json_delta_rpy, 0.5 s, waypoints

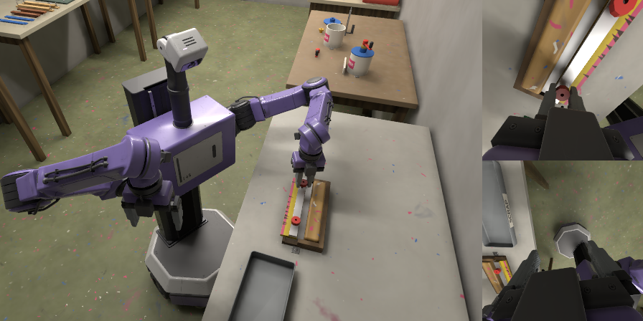R 360 -280 227, 0 0 -100, -72 -69 0, 94. L 424 206 62, 0 0 -100, -61 -79 0, 26. Base. Camera 822 -432 871, -53 48 -70, 66 75 1

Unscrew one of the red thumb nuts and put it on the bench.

{"right": {"position": {"x": 0.3, "y": -0.2, "z": -0.1}}, "left": {"position": {"x": -12.7, "y": -7.7, "z": 16.7}, "rotation": {"roll": 0.0, "pitch": 0.0, "yaw": -20.7}, "grip": 0.00}, "base": {"forward": -0.1, "left": 0.0, "turn_left": 0.0}}
